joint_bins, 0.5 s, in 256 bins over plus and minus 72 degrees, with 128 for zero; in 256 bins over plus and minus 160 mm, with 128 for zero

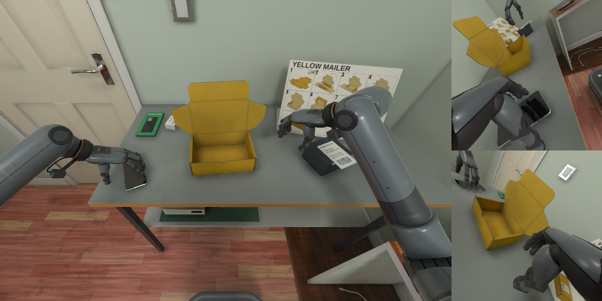R joints 18 41 -4 123 58 -84 -2, 552 -216 153, 7 7 -99, 77 63 10, 60, tips 17 9 124, 27 85 125, 6 85 125, -16 85 121. L joints 5 70 -7 107 99 -69 -48, 492 349 40, -2 -2 -100, -43 90 -1, 96, tips 17 11 123, 28 -100 125, 6 -105 125, -18 -105 121. Torso joints 620. Base. Head 0 47. Camera 128 0 555, 68 0 -73, 0 -100 0

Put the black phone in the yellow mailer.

126 128 129 132 128 127 129 160 128 128 128 128 128 128 128 128 128 128 128 128 124 130 131 131 129 129 128 255 128 128 128 128 128 128 128 128 128 128 128 128 128 159 128 128 128 128
